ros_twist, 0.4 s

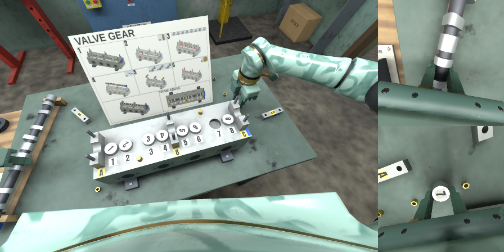R 515 -220 31, -1 0 -100, -98 -22 1, 34. L 313 523 36, 16 0 -99, -1 -100 0, 23. Base. Head -3 61. Camera 146 -4 519, 49 -3 -87, -6 -100 0

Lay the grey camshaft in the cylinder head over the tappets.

right_twist: {linear: {x: -0.010, y: 0.012, z: 0.181}, angular: {x: 0.00, y: 0.00, z: 0.00}}
right_gripper: {position: 0.024}
left_twist: {linear: {x: 0.000, y: 0.000, z: 0.055}, angular: {x: 0.00, y: -0.18, z: -0.01}}
left_gripper: {position: 0.000}
cmd_vel: {linear: {x: 0.000, y: 0.000}, angular: {z: 0.000}}
head: {pan: 0.00, tilt: 0.00}
